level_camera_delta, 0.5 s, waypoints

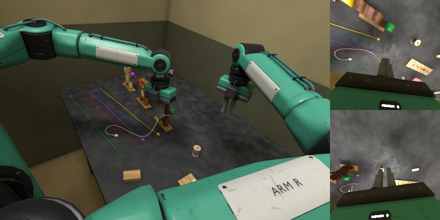R 267 382 523, 0 100 1, 78 1 -62, 12. L 24 440 537, 8 99 -11, 81 -13 -58, 0. Camera 596, 6 61 79, 100 -10 0

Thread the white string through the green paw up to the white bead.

R500500500 L500500500500500500501
